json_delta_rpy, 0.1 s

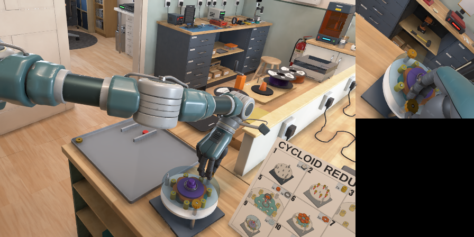R 501 -462 120, 0 -1 -100, -100 -3 0, 17, tips 13 30 124, 24 62 125, 6 63 125, -10 41 57, -21 41 52. Base. Camera -46 -775 659, 65 56 -51, 70 -70 12

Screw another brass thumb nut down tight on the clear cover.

{"arm": {"position": {"x": 0.0, "y": 0.1, "z": -0.5}, "rotation": {"roll": -0.2, "pitch": 0.0, "yaw": -12.6}, "grip": 0.02}}
